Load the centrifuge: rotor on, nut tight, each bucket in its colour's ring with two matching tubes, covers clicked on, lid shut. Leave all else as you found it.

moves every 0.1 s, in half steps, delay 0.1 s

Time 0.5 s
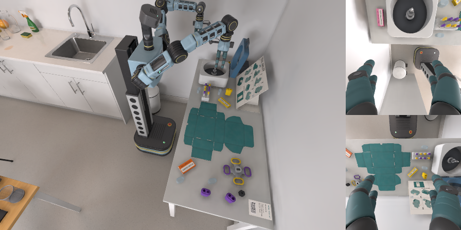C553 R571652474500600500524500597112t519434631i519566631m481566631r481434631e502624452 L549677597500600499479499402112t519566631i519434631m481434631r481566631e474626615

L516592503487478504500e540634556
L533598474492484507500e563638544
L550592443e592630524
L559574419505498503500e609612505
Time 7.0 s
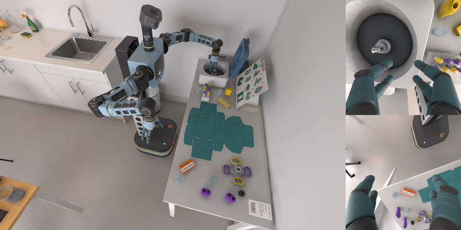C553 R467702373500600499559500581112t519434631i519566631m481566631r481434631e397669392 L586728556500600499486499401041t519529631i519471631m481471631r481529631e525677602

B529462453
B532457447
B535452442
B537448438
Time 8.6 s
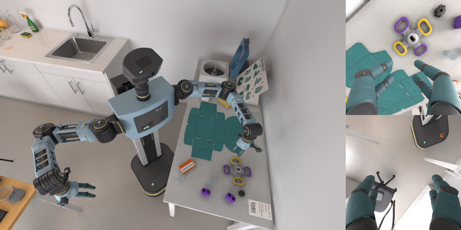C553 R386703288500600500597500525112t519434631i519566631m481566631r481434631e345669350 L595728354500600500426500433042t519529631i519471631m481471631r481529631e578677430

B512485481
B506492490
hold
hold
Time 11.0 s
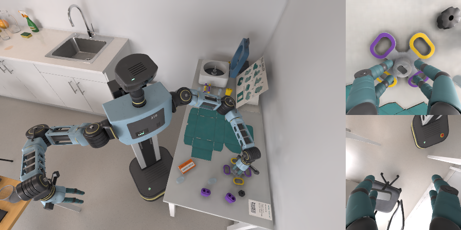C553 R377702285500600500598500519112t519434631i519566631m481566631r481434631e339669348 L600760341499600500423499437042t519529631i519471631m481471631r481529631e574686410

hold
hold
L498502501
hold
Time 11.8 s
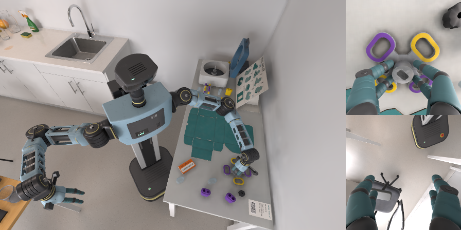C553 R377702285500600500598500519112t519434631i519566631m481566631r481434631e339669348 L600763341500600500423500437031t519524631i519476631m481476631r481524631e574687409

Lt500499499i500503499m500503499r500497499
Lt500494497i500511496m500511496r500490496
Lt500488494i500520491m500520491r500481491
Lt500486494i500523490m500523490r500478490
Lt500489496i500518492m500518492r500483493
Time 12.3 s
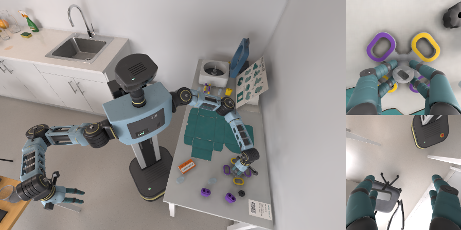C553 R377702285500600500598500519112t519434631i519566631m481566631r481434631e339669348 L600763341500600500423500437022t519519630i519481631m481481631r481519631e574687410

L499486503500498500500t499493498i500514495m500514495r500487495
L498468507500496500500
L496450520499486498500
L493440541499474498500
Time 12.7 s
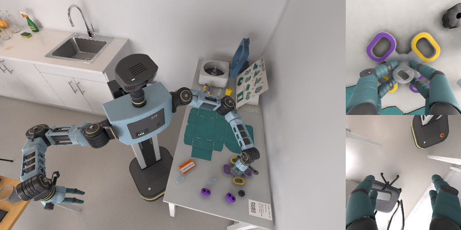C553 R377702285500600500598500519112t519434631i519566631m481566631r481434631e339669348 L600761341500600500423500436021t519518630i519481630m481481630r481519630e574687410

L491434560500462500500t499490497i500516494m500516494r500484494
L490432571500456500500t500489495i500519492m500518492r500482492
L488432576501452502500t500487495i500521491m500521491r500479491
L488432576501452502500
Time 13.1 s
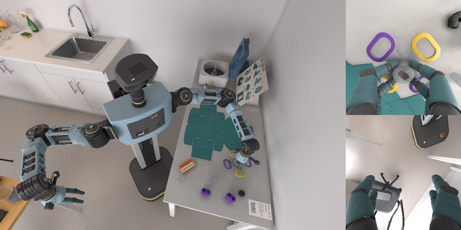C553 R377702285500600500598500519112t519434631i519566631m481566631r481434631e339669348 L599751350501600500438500421020t519518630i519481630m481482630r481518630e575680420

L486434577501450502500t499488496
L486434577501450502500
L486434577501450502500
L486434578500450500500
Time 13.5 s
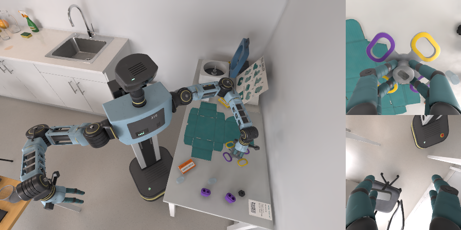C553 R377702285500600500598500519112t519434631i519566631m481566631r481434631e339669348 L597740363500600499463500407020t520518630i519481630m481482630r481518630e573670433

L488434576500452500500
L487436574501454502500
L488442565501458502500
L490454552501466502500
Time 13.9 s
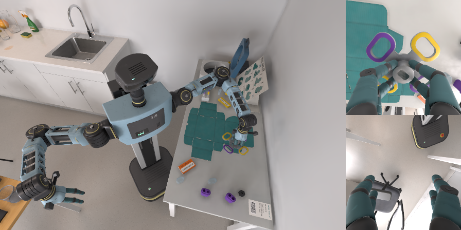C553 R377702285500600500598500519112t519434631i519566631m481566631r481434631e339669348 L595730375500600499489499401020t519518630i519481630m481482630r481518630e568659443

L495468535500478500500
L498482520500488500500
L499492509
hold
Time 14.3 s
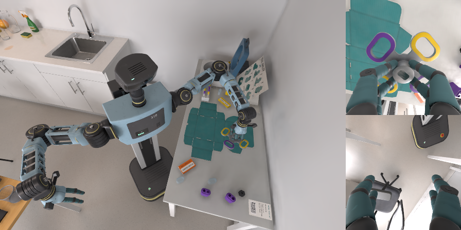C553 R377702285500600500598500519112t519434631i519566631m481566631r481434631e339669348 L594725381500600499502499400020t519518630i519481630m481482630r481518630e563653449

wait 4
L497496499
hold
hold
hold
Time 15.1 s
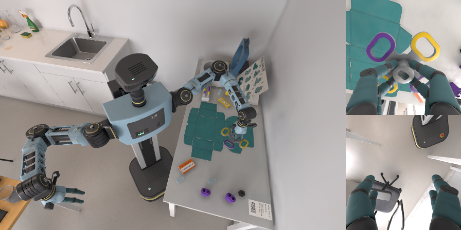C553 R377702285500600500598500519112t519434631i519566631m481566631r481434631e339669348 L594725381500600499502499400020t519518630i519481630m481482630r481518630e563653449

Lt499489496i501521490m501520491r501480491
hold
Li501521491m501520491r501480491
Li501521491m501520491r501480491 B497504504
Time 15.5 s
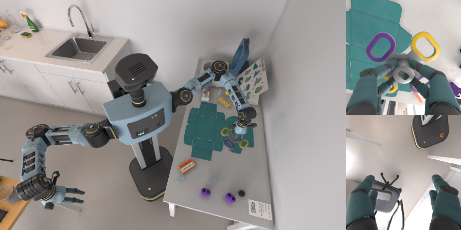C553 R377702285500600500598500519112t519434631i519566631m481566631r481434631e339669348 L594725381500600499502499400020t519518630i519482630m481482630r481518630e563653449

Li501521491m501520491r501480491 B490511512
Li501521491m501520491r501480491 B483518520
Li501520491m501520491r501480491 B476525528
Li501521491m501520491r501480491 B470532535
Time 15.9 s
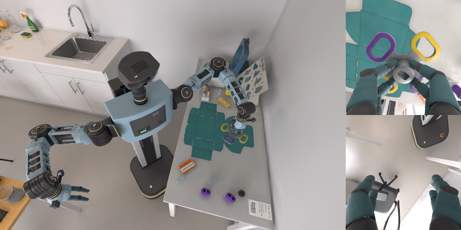C553 R383703288500600500597500523112t519434631i519566631m481566631r481434631e342669350 L596725393500600500506500400020t519518630i519482630m481482630r481518630e563652458

Li501521491m501520491r501480491 B465538541
L499498504i502521491m502520491r502480491 B461541546
Li502521491m502520491r502480491 B457544550
Li502521491m502520491r502480491 B454547553
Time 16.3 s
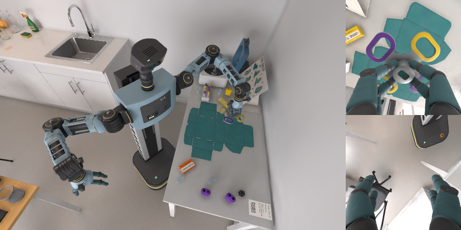C553 R403702304500600500593500536112t519434631i519566631m481566631r481434631e354669359 L601725435500600500519500402020t519518630i519482630m481482630r481518630e559652492

Li502521491m502520491r502480491 B452549555
Li502521491m502520491r502480491 B452549555
Li502521491m502520491r502480491 B454547554
Li502521491m502520491r502480491 B456545551
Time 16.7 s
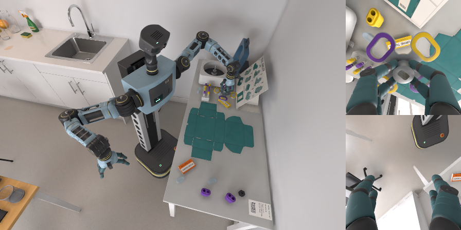C553 R425702327500600500586500550112t519434631i519566631m481566631r481434631e367669372 L598725489500600499535499406020t519518630i519482630m481482630r481518630e548652537

Li502521491m502520491r502479491 B459542547
Lt498489496i502521491m502520491r502479491 B463538543
L497496497i502521491m502520491r502480491 B469533537
Li502521491m502520491r502480491 B475527530
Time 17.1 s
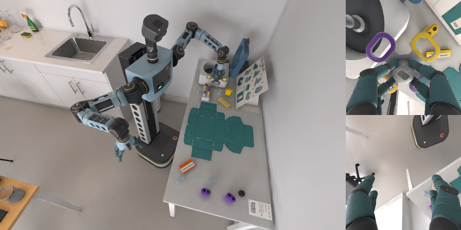C553 R440702348500600500579500562112t519434631i519566631m481566631r481434631e377669385 L589725532500600499548499412020t519518630i519482630m481482630r481518630e532652574

Li502520491m502520491r502480491 B481520522
Li502520491m502520491r502480491 B488513515
Li502520491m502520491r502480491 B495506507
Li502520491m502520491r502480491
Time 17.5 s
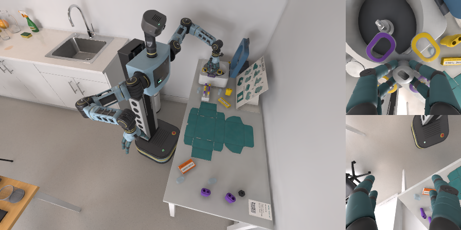C553 R445702358500600499575500567112t519434631i519566631m481566631r481434631e381669392 L583725551501600499553499415020t519518630i519482630m481482630r481518630e522652592

Li502520491m502520491r502480491
Li502520491m502520491r502480491
Li502520491m502520491r502480491
Li502520491m502520491r502480491
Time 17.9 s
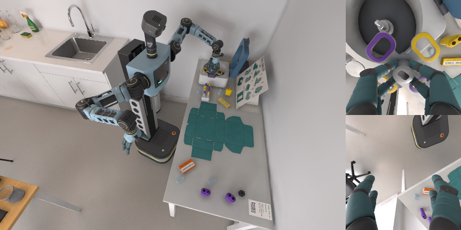C553 R446702356500600500575500567112t519434631i519566631m481566631r481434631e381669392 L583725550500600500553500415020t519518630i519482630m481482630r481518630e522653593

Li502520491m502520491r502480491
Li502520491m502520491r502480491
Li502520491m502520491r502480491
Li502520491m502520491r502480491
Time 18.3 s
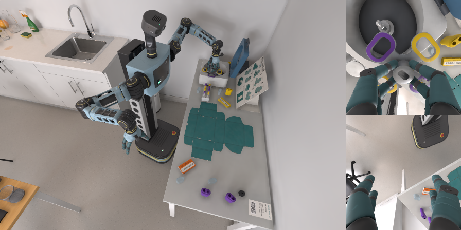C553 R446702357500600500575500567112t519434631i519566631m481566631r481434631e381669392 L583725550500600500553499415020t519518630i519482630m481482630r481518630e522653593

Li502520491m502520491r502479491
Li502520491m502520491r502479491
Li502520491m502520491r502480491
L499496503i502520491m502520491r502480491
L506496519i502520491m502520491r502480491
L516494541i502520491m502520491r502479491
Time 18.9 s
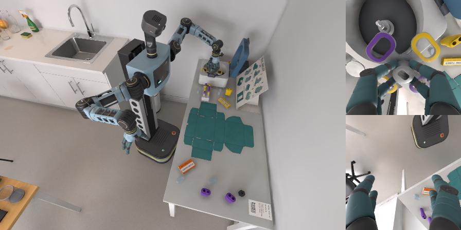C553 R446702357500600500575500567112t519434631i519566631m481566631r481434631e381669392 L583725550500600500553499415020t519518630i519482630m481482630r481518630e522652593

L526494571i502520491m502520491r502479491
L537492597i502520491m502520491r502479491
L542492612i502520491m502520491r502479491
L544492612i502521491m502520491r502479491
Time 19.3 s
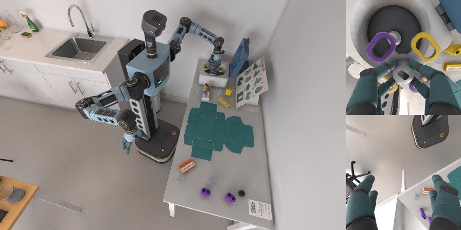C553 R446702357500600500575500567112t519434631i519566631m481566631r481434631e381669392 L588725562500600499553499415020t519518630i519482630m481482630r481518630e520651593

L535496592i502521491m502520491r502479491
L524504566i502521491m502520491r502479491
L512504536i502520491m502520491r502479491
Li502520491m502520491r502479491
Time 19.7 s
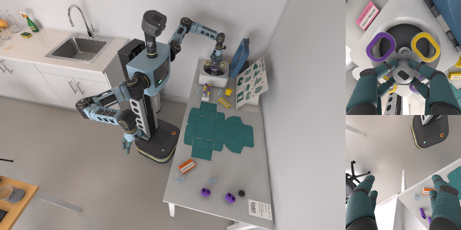C553 R446702357500600500575500567112t519434631i519566631m481566631r481434631e381669392 L594725577500600499553499415020t519518630i519482630m481482630r481518630e521652593

Li502521491m502520491r502479491
Li502521491m502520491r502479491
Li502521491m502520491r502479491
Li502520491m502520491r502479491
L503502495i502520491m502520491r502479491
L508512487500504500500i502521491m502520491r502479491
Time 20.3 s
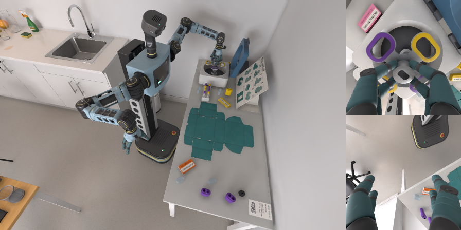C553 R446702357500600500575500567112t519434631i519566631m481566631r481434631e381669392 L594725578500600500553499415020t519518630i519482630m481482630r481518630e521652593

L511522482i502521491m502520491r502479491
L508532485i502521491m502520491r502479491
L502534493500502500500i502520491m502520491r502479491
L499532496i502520491m502520491r502479491
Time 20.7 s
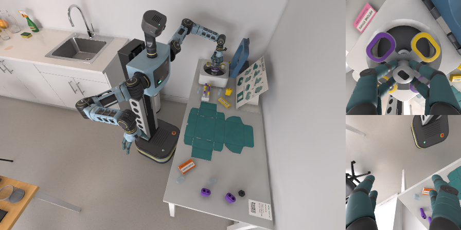C553 R446702357500600500575500567112t519434631i519566631m481566631r481434631e381669392 L596729576500600499552499414020t519518630i519482630m481482630r481518630e524654592

L497526499i502521491m502520491r502479491
L497520499i502521491m502520491r502479491
L497514499i502521491m502520491r502479491
L497506499i502521491m502520491r502479491
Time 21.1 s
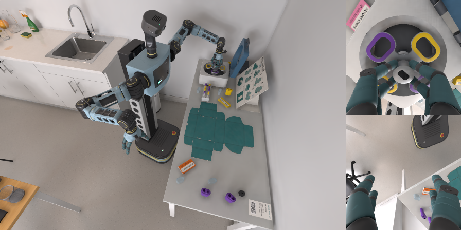C553 R446702357500600500575500567112t519434631i519566631m481566631r481434631e381669392 L596734576500600499551499414020t519518630i519482630m481482630r481518630e525656592

Li502521491m502520491r502479491
Li502521491m503520491r503479491
Li503521491m503520491r503479491
Li503521491m503520491r503479491
L497498499i503521491m503520491r503479491
L497510499i503521491m503520491r503479491
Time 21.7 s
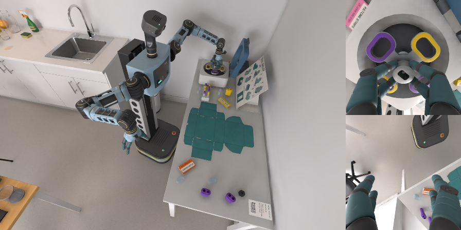C553 R446702357500600500575500567112t519434631i519566631m481566631r481434631e381669392 L596736575500600499551499414020t519518630i519482630m481482630r481518630e525656592

L497524499i503521491m503520491r503479491
L498530501i503521491m503520491r503479491
L498528501i503521491m503520491r503479491
L498518501i503521491m503520491r503479491
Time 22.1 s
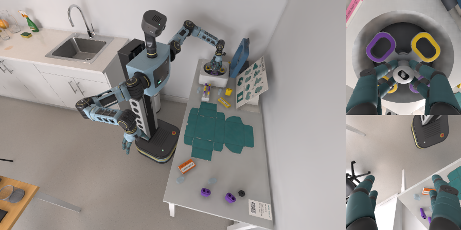C553 R446702357500600500575500567112t519434631i519566631m481566631r481434631e381669392 L596740575500600499551499414020t519518630i519482630m481482630r481518630e526657591

Li503521491m503520491r503479491
Li503521491m503520491r503479491
Li503521491m503520491r503479491
Li503521491m503520491r503479491
Li503521491m503520491r503479491
Lt499494499i502512496m502512496r502488496
Lt500499500i500501500m500501500r500499500
Lt500502500i500498500m500498500r500502500
Lt500504500i500496500m500496500r500504500
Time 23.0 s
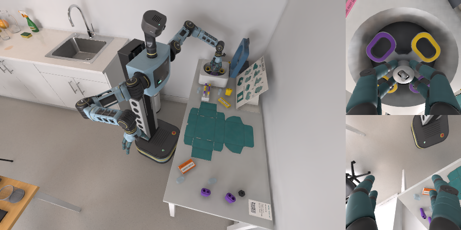C553 R445702357500600500575500567112t519434631i519566631m481566631r481434631e381669392 L596741575500600499551499414022t519519630i519480631m481481631r481520631e527657591

L498500501t500506500i500494500m500494500r500506500
Lt500507500i500493500m500493500r500506500
Lt500504500i500495500m500495500
Li500498500
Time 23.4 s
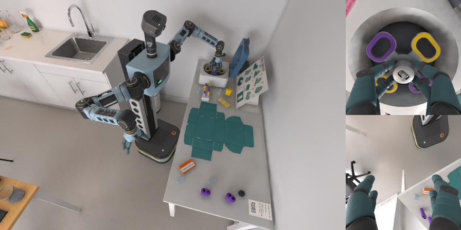C553 R445702357500600500575500567112t519434631i519566631m481566631r481434631e381669392 L596741575500600499551499414035t519526630i519474631m481474631r481525631e527657591

L499490498
L499470498
L499448496
L497432492
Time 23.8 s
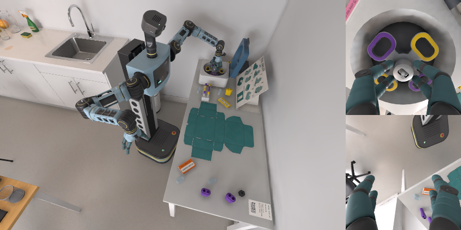C553 R446702357500600500575500567112t519434631i519566631m481566631r481434631e381669392 L596739575500600499551499414037t519527630i519473631m481473631r481527631e526657591

L493434473500496500500
L488450441498492501500
L484472408501486502500
L482494386501484502500
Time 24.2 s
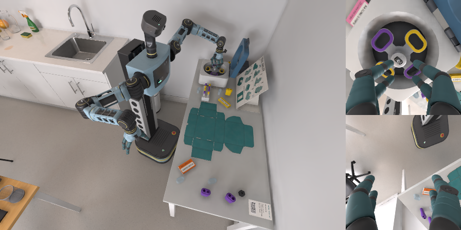C553 R445702357500600500575500567112t519434631i519566631m481566631r481434631e381669392 L595729569500600499553499415037t519527630i519473631m481473631r481527631e524654592

L480508374501482502500
L479518370500482500500
L478522368500480500500
L477526369500480500500
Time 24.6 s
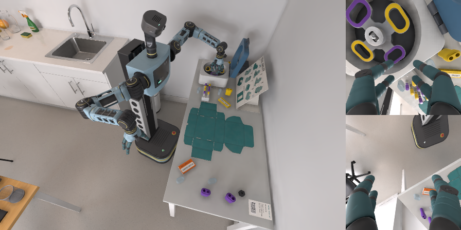C553 R445702357500600500575500567112t519434631i519566631m481566631r481434631e381669392 L592730549500600500562500421037t519527630i519473631m481473631r481527631e529658590

L478530372498482501500
L480536380497482499500
L482540396497484499500e545556459
L485536418500488500500e537544464
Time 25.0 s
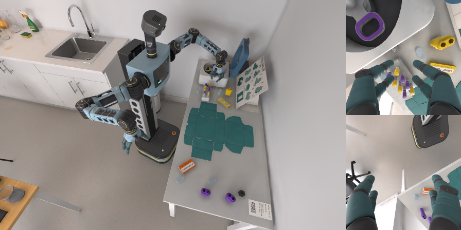C553 R445702357500600500575500567112t519434631i519566631m481566631r481434631e381669392 L589736528500600500570500429037t519527630i519473631m481473631r481527631e537669585

L490526446500492500500
L494514470
L496506489
hold
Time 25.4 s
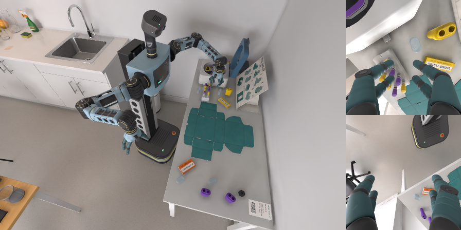C553 R446702357500600500575500567112t519434631i519566631m481566631r481434631e381669392 L587740519500600501573501432037t519527630i519473631m481473631r481527631e543675580

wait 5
L499498503
hold
hold
hold
B501499498
B505494493
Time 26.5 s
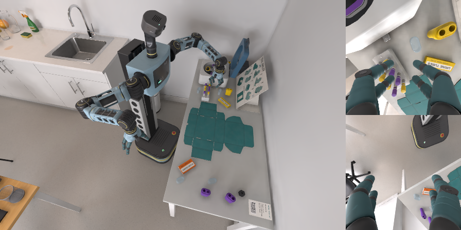C553 R445702357500600500575500567112t519434631i519566631m481566631r481434631e381669392 L587740519500600500573500432037t519527630i519473631m481473631r481527631e543675580

B511488485
B517481476
B522474467
B527467459
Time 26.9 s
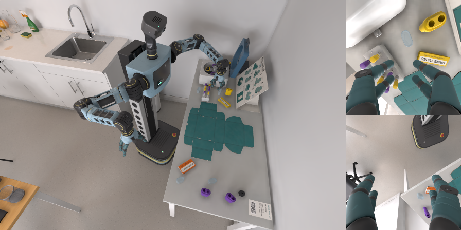C553 R441702352500600499577500563112t519434631i519566631m481566631r481434631e379669389 L590740508500600500570500429037t519527630i519473631m481473631r481527631e548675570

B532461452
B535457447
L499500498 B538453442
B540450438
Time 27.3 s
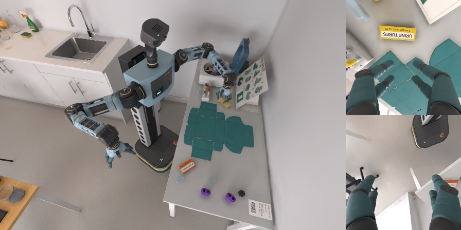C553 R426702334500600500585500552112t519434631i519566631m481566631r481434631e369669380 L595740467500600500560500420037t519527630i519473631m481473631r481527631e562675535

B542447435
B543445433
B544445433
B543446434
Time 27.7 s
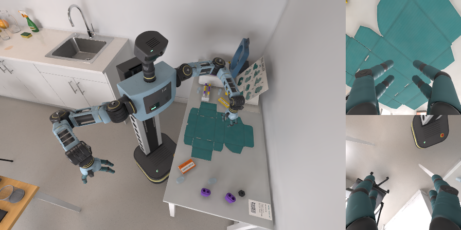C553 R402702313500600500594500534112t519434631i519566631m481566631r481434631e354669369 L593741411499600500543501410037t519527630i519473631m481473631r481527631e574675484

B541448436
B539450438
B537454443
B534459448
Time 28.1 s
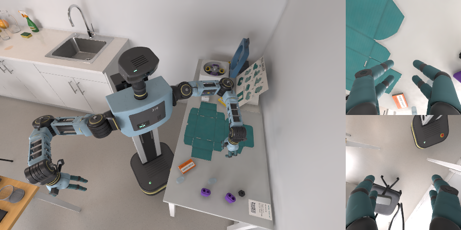C553 R373702297500600500599500516112t519434631i519566631m481566631r481434631e338669362 L580740356500600501525501403037t519527630i519473631m481473631r481527631e575675432

B530464455
B525469462
B520476470
B515483477
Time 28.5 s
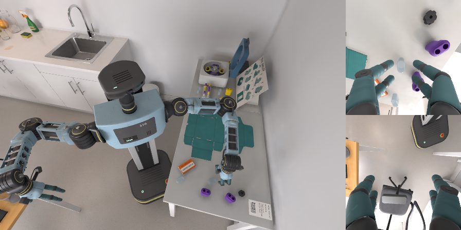C553 R350703289500600500600500502112t519434631i519566631m481566631r481434631e325669359 L564740319500600501511501401037t519527630i519473631m481473631r481527631e570675395

B510490486
hold
hold
hold
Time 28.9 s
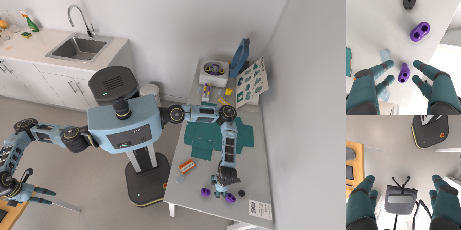C553 R343703288500600500600500497112t519434631i519566631m481566631r481434631e321669358 L557740308500600501506501400037t519527630i519473631m481473631r481527631e567675383

hold
hold
L502500499
L521502499
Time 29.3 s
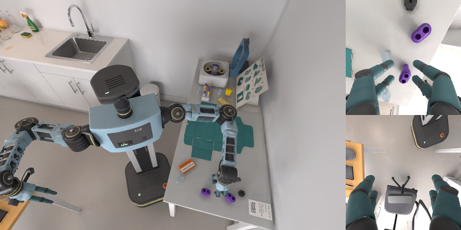C553 R343702288500600500600500497112t519434631i519566631m481566631r481434631e321669358 L558740308500600500506500400037t519527630i519473631m481473631r481527631e567675383

L547506501
L578512499500502500500
L602516497500504500500
L621520495
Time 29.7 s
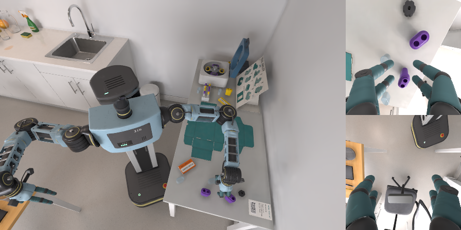C553 R343702288500600500600500497112t519434631i519566631m481566631r481434631e321669358 L564741308500600501506501400037t519527630i519473631m481473631r481527631e567675383

L627522495499504498500
L621536497
L605548498499504496500
L578552499
